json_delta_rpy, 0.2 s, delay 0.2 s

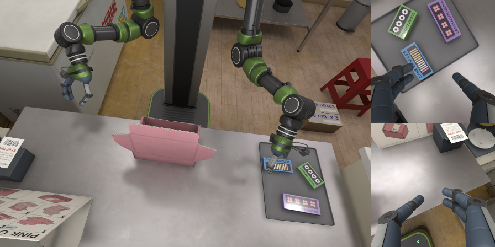R 438 -402 914, 52 -26 -81, -33 -94 8, 36, tips 0 -27 145, 12 26 147, -12 26 147. L 597 398 889, 19 24 -95, 80 -60 1, 77, tips 0 48 145, 12 -46 147, -12 -46 147. Base. Camera 923 21 1624, -52 2 -85, -9 99 8

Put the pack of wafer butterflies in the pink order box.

{"left": {"position": {"x": 36.5, "y": 30.2, "z": -4.8}, "rotation": {"roll": 0.1, "pitch": -0.2, "yaw": 9.6}}}
